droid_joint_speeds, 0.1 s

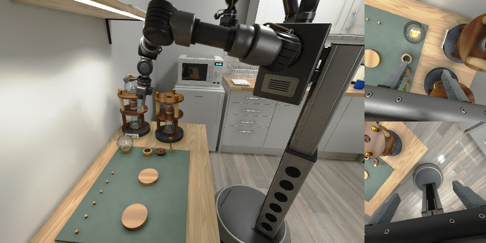R joints 158 3 -124 111 -35 54 -155, 385 -38 1327, 0 0 -100, 0 -100 0, 110. L joints 105 37 -126 83 -63 5 -7, 612 397 1020, 14 11 -98, 60 -80 0, 72. Torso joints 837. Base. Camera -37 895 1361, 53 -71 -47, -79 -61 3

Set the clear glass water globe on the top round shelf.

[0.02, -0.01, 0.00, -0.03, -0.01, 0.05, -0.01, 0.00, -0.53, 0.13, 0.37, -0.52, 0.04, -0.38, -0.34, 0.35, -0.014, 0.000, 0.000, 0.00]
